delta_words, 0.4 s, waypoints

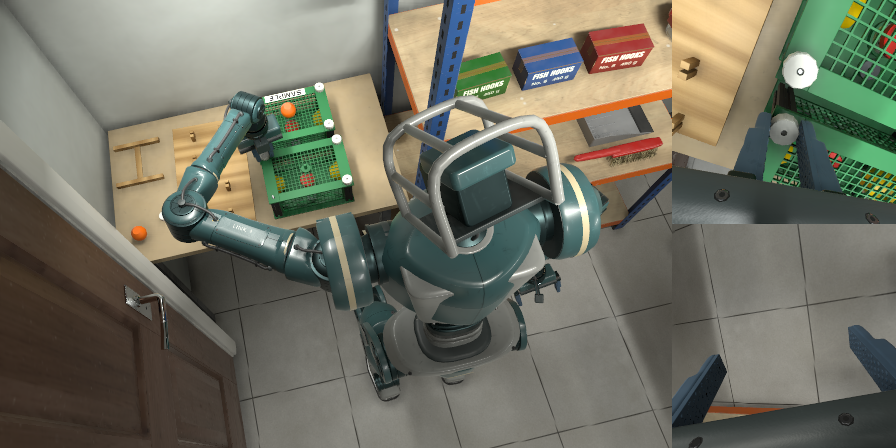R 530 1770 497, 31 92 -23, -93 24 -28, 110. L -253 1290 743, 1 100 0, 92 -1 40, 24. Base. Camera 2205, -5 92 39, 100 5 0

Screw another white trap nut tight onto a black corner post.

R right 0 L up 1 cw 6 open 15 B500500500
